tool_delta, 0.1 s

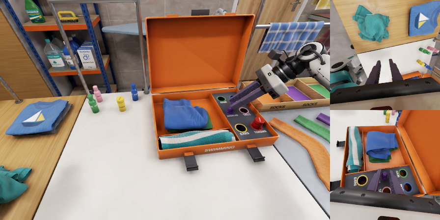R 274 382 465, -61 79 11, 17 0 99, 30. L -379 245 167, 24 96 16, -11 -14 98, 31. Base. Head -5 42. Camera 1267, 0 67 74, 100 0 0

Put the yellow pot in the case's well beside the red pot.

R501501482 L500500500 B500500500
